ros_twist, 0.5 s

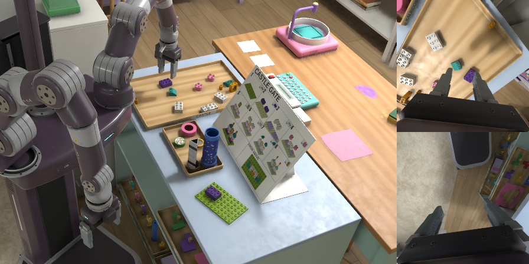R 322 -133 148, 0 0 -100, 0 100 0, 94. L -58 596 115, 1 -1 -100, -100 -7 -1, 49. Base. Camera 985 -687 1325, -41 61 -68, 79 61 7

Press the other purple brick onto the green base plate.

right_twist: {linear: {x: -0.001, y: 0.000, z: 0.000}, angular: {x: 0.00, y: 0.00, z: 0.00}}
right_gripper: {position: 0.094}
left_twist: {linear: {x: -0.075, y: 0.061, z: -0.072}, angular: {x: 0.01, y: 0.01, z: -0.24}}
left_gripper: {position: 0.049}
cmd_vel: {linear: {x: 0.000, y: 0.000}, angular: {z: 0.000}}
